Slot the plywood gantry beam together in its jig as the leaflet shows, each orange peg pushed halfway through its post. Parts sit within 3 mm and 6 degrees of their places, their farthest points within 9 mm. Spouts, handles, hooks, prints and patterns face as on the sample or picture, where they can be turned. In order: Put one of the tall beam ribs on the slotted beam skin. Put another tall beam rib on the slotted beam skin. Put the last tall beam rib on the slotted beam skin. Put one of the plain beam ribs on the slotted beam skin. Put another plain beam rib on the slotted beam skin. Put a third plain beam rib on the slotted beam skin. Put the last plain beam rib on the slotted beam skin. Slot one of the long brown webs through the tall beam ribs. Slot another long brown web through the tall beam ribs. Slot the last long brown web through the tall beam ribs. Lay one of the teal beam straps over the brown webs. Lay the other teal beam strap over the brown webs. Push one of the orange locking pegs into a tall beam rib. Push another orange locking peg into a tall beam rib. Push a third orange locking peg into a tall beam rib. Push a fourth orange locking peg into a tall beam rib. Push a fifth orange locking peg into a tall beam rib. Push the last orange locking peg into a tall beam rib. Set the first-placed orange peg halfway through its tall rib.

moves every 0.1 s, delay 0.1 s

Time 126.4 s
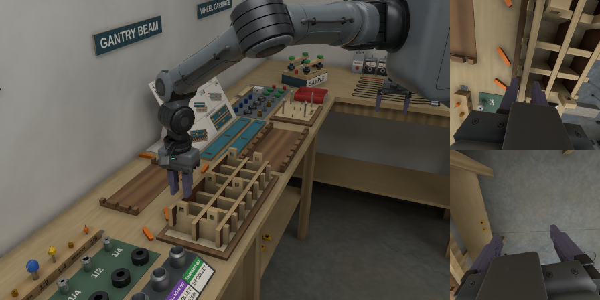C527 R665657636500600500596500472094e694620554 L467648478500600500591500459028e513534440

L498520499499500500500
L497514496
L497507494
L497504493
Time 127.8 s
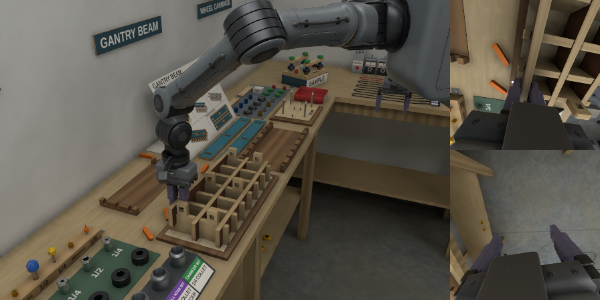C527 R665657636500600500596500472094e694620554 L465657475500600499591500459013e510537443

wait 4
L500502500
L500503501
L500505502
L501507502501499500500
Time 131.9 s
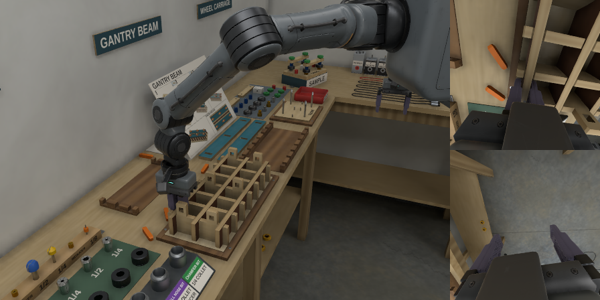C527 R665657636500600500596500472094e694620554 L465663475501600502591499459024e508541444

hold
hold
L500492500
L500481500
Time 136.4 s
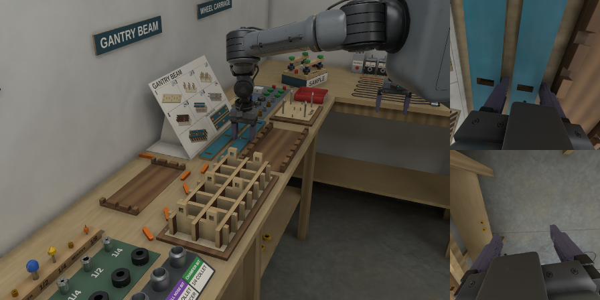C527 R665657636500600500596500472094e694621554 L515673608500600500591500459060e510568545

L500500500500500500460
L500500500500500500460
hold
L500500500500500500460
L500500500500500500490
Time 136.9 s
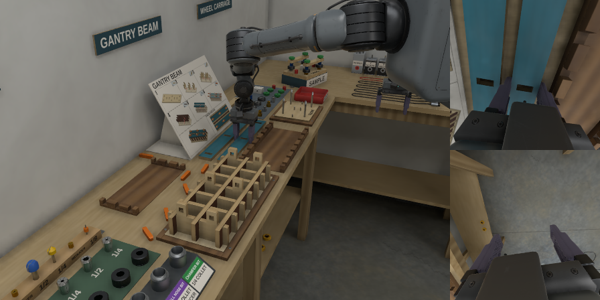C527 R665657636500600500596500472094e694621554 L515673608500600500591500459050e510568545

L500500500500500500490
L500500500500500500490
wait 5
L500492500
L500482500
L499466499e490480494
L499453494
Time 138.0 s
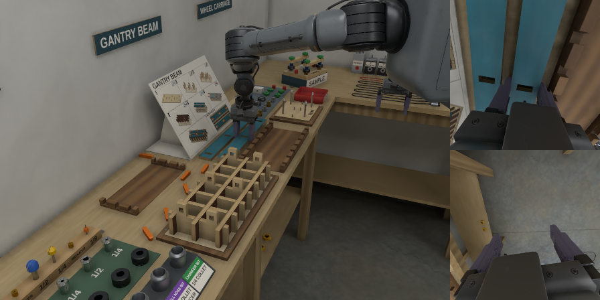C527 R665657636500600500596500472094e694621554 L515670608500600500591500459050e509566544

L498449483
L497453469
L496466454
L495480444
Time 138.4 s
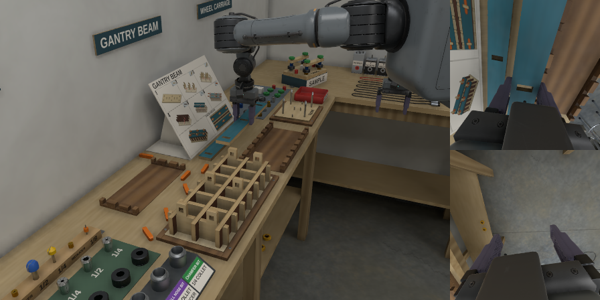C527 R665657636500600500596500472094e694620554 L514649601500600500591500459050e501556534

L495490439
L495494439
L495495439
L494496438
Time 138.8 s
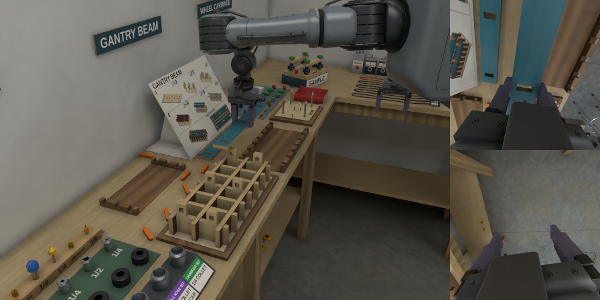C527 R665657636500600500596500472094e694620554 L512643576500600500591500459050e492551509

L494496438
L495496439500500500500
L495495440e509485440
L495495439e516487439
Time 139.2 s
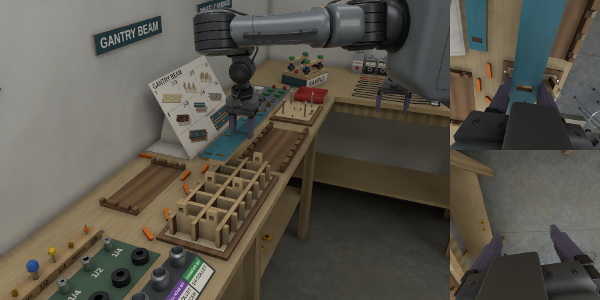C527 R665657636500600500596500472094e694620554 L510641549500600501591500459050e492545483

L495495439e522486439
L494496438
L494495439
L494496440e538481447
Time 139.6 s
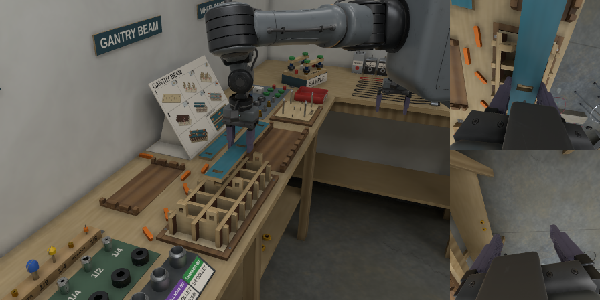C527 R665657636500600500596500472094e694621554 L508639522500600501591500459050e501538456

L495503448e535486457
L497510458e527492471
L497513475
L498514490
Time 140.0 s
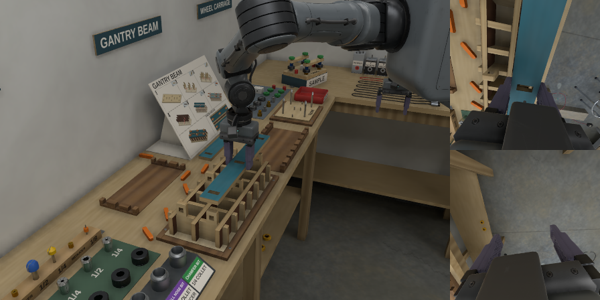C527 R665657636500600500596500472094e694620554 L506640499500600501591500459050e516531437

L499509498
L500504500
hold
hold
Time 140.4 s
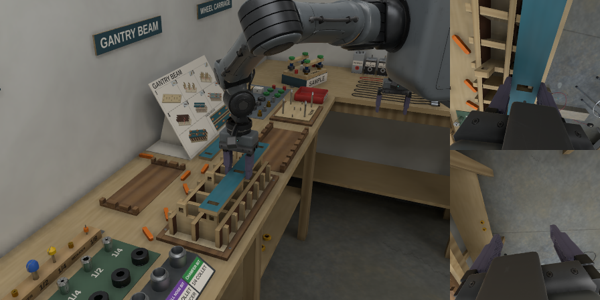C527 R665657636500600500596500472094e694620554 L505645496500600500591500459050e516532437

hold
L499503501
L498507501
L498509501
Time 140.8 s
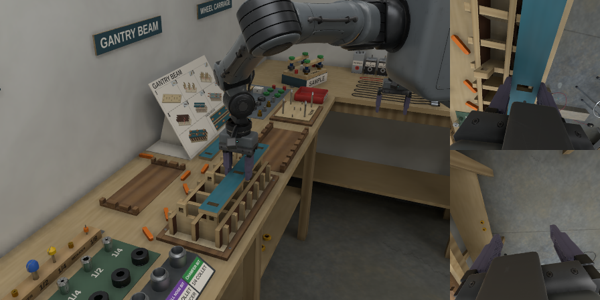C527 R665657636500600500596500472094e694620554 L505646496500600500591500459050e515533438

L499510500
L500514500
L500518500
L500517500
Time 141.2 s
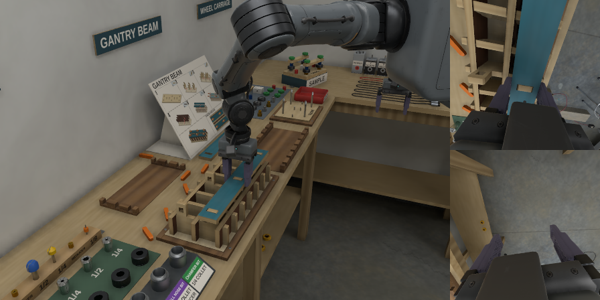C527 R665657636500600500596500472094e694620554 L505653496500600500591500459050e513535440

L500514500
L500508500e497505503
L500503500e499503501
L500501500e500501500
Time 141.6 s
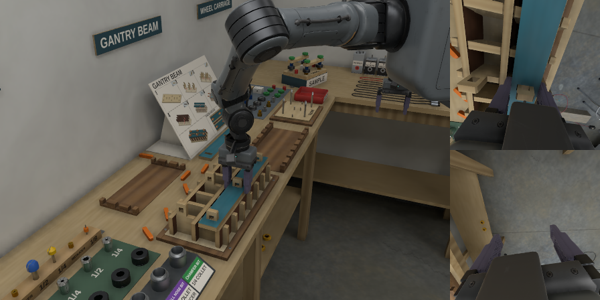C527 R665657636500600500596500472094e694620554 L505656496500600500591500459050e511537442

L500500500e501502499
hold
hold
hold
hold
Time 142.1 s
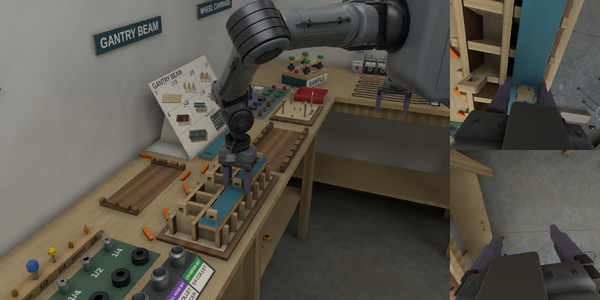C527 R665657636500600500596500472094e694621554 L505656496500600500591500459050e511537441

L500500500499500500510
hold
hold
hold
hold
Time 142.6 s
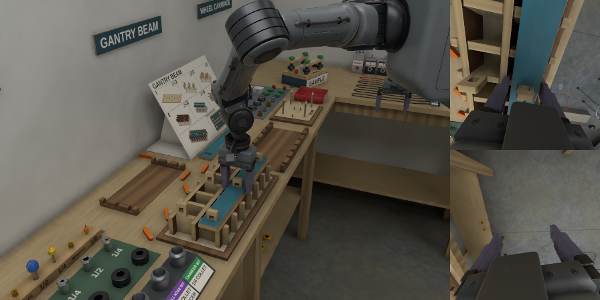C527 R665657636500600500596500472094e694621554 L505656496500600500591500459060e511537442

hold
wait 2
L500494500
L500488500
L500479500
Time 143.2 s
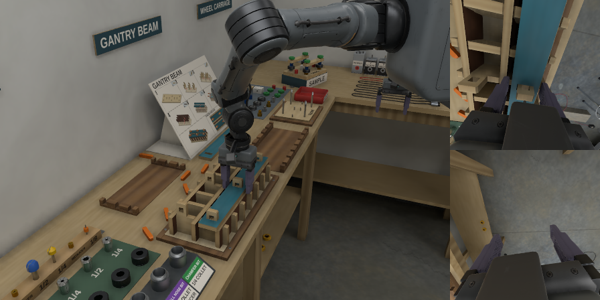C527 R665657636500600500596500472094e694621554 L505655496500600500591500459060e512536441

L500473500
L500477499
L500485500
L500493500
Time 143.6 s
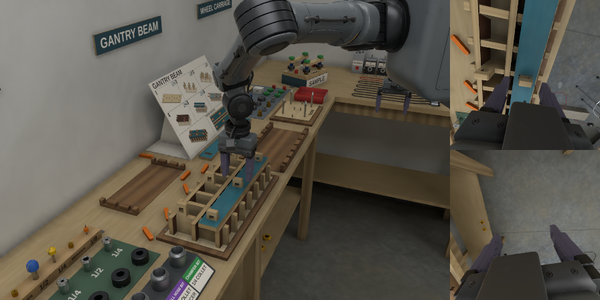C527 R665657636500600500596500472094e694621554 L505646496500600500591500459060e515532438

L500498500
Le501503498
hold
hold
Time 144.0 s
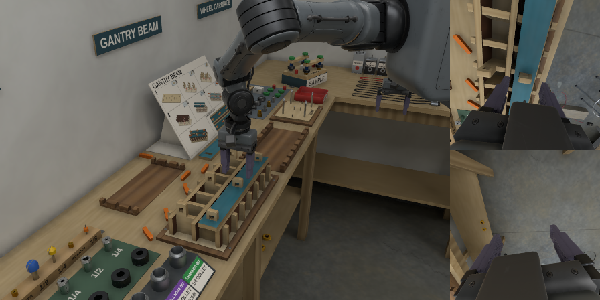C527 R665657636500600500596500472094e694620554 L505644496500600500591500459060e516532437

L500500500 B500500499
B502499490
B505497474
B508494457
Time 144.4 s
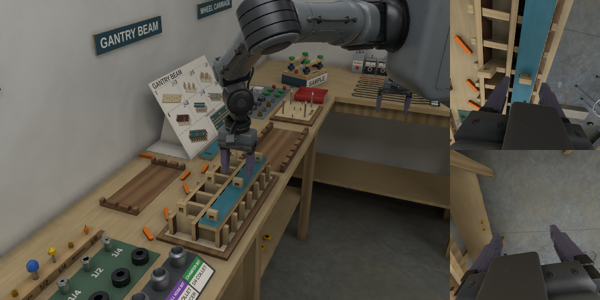C527 R666657636500600500596500471094e694620554 L505644498500600499591500458060e515532439

B510492445
B511492439
B511493442
B509494451
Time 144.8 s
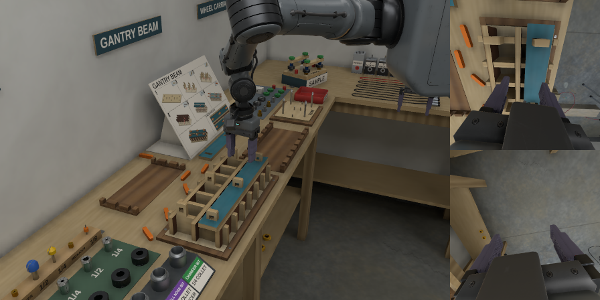C527 R694657634500600500589500454094e708620547 L510644527500600499582500442060e509532470

B506496466
B503498484
hold
hold
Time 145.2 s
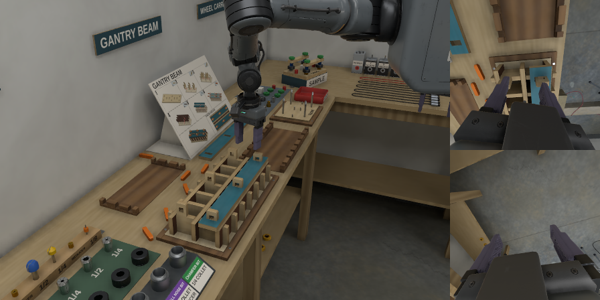C527 R707657631500600500585500447094e712620544 L515644541500600499576499436060e509532481

hold
hold
hold
hold
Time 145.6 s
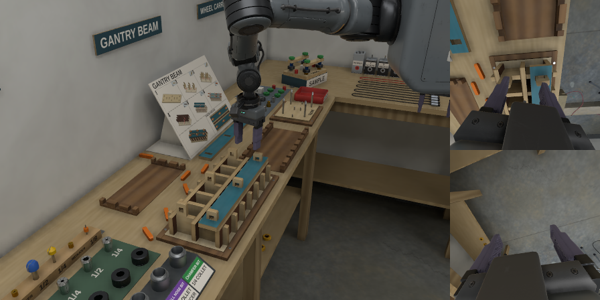C527 R706657631500600500585500447094e712620544 L514644540500600499577500436060e509532480

L498501508500499500500
L496502518500498500500
L493503534500497500500
L491503547500496500500
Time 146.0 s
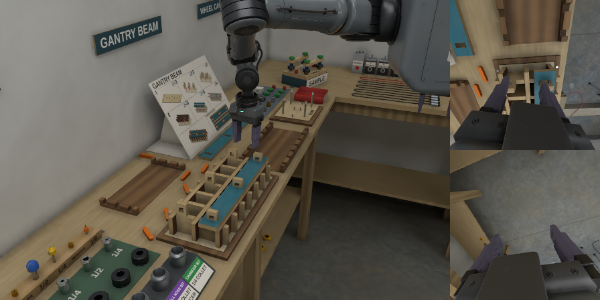C527 R706657631500600500585500447094e712620544 L512645548500600499579499438060e505534488

L489504556500495500500e482519549
L488505560500494500500
L488505561500494501500
L488505561500494501500
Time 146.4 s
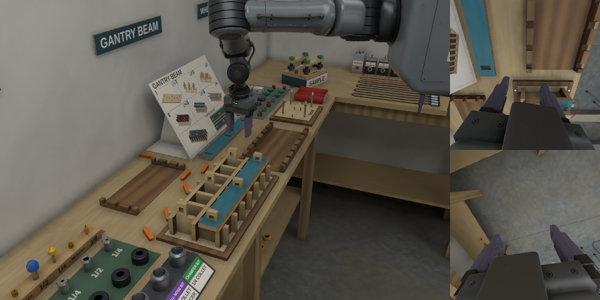C527 R706657631500600500585500447094e712621544 L508646570500600499583499444060e499540504

L488506561501494500500
L488506560501494500500
L488506560500494501500
L488509559500493501500
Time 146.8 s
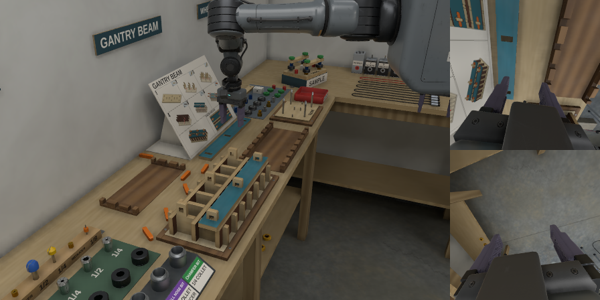C527 R706657631500600500585500447094e712621545 L502649597500600500588500452060e498545529

L491521548501495501500
L493532533e514512540
L495530516500499500500
L497520506
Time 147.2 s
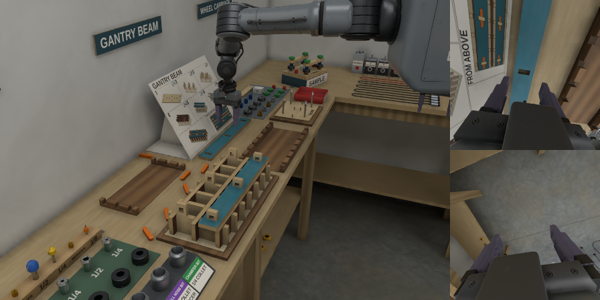C527 R706657631500600500585500447094e711620544 L499660616500600500591500458060e505553554

L498512499
hold
L499501499
hold
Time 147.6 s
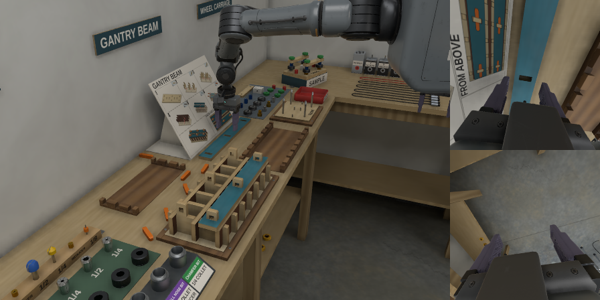C527 R706657631500600500585500447094e711620544 L499663616500600500591500458060e505554554

hold
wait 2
L501504500
L501510499
L501517499
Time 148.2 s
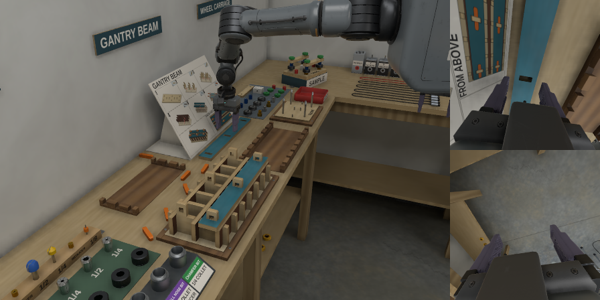C527 R706657631500600500585500447094e711620544 L499664616500600500591500458060e505554555

L501521499
L502519500
L501513500
L500506500
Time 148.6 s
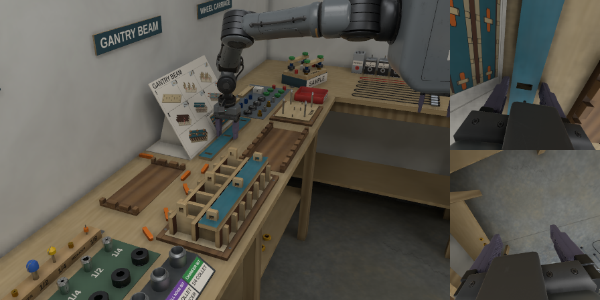C527 R706657631500600500585500447094e711620544 L499673616500600500591500458060e508558558

hold
hold
L500499501500500501460
L500500501500500501460
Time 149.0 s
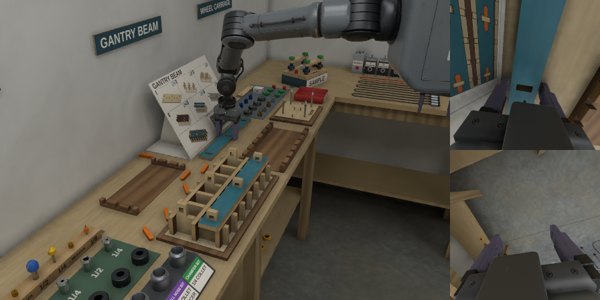C527 R706657631500600500585500447094e711620544 L499673616500600500591500458060e508558558

L501500500500500500460
hold
L500500500500500500460
L500500500500500500490
